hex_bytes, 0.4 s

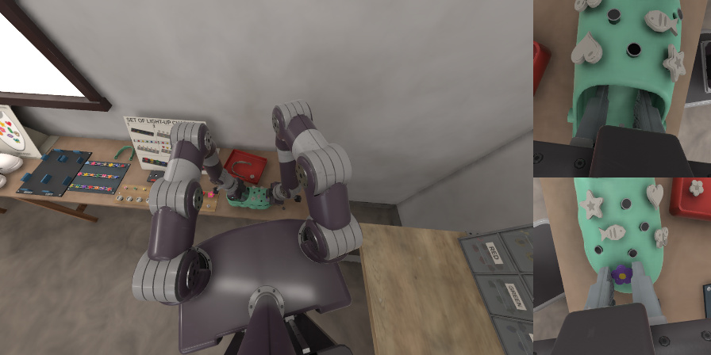R 11 798 333, -35 91 22, 7 -21 98, 23. L -105 841 354, 42 91 -3, -8 0 -100, 30. Base. Head -13 61. Camera 893, 0 87 48, 100 0 0

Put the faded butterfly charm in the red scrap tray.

7FE7F7854800800800FF6800800800800800800AD8800800800800800
